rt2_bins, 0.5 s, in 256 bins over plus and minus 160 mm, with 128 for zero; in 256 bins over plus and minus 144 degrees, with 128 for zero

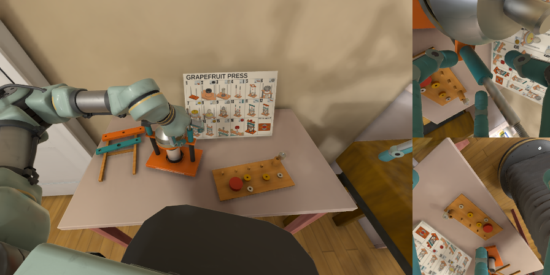R 333 -370 340, 0 0 -100, -64 77 0, 142, tips 0 -82 147, 71 41 147, -71 41 147. L 483 155 200, 51 -20 -84, 72 63 29, 62, tips 0 39 147, 33 -19 146, -34 -19 146. Base. Camera 103 15 599, 67 14 -73, 20 -98 0

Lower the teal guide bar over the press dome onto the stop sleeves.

0 128 127 128 128 128 128 0 128 128 128 128 128 128 128 128 128 90 174 164 128 128 128 143 128 128 128 128 128 128 128 128 128 128 128 128
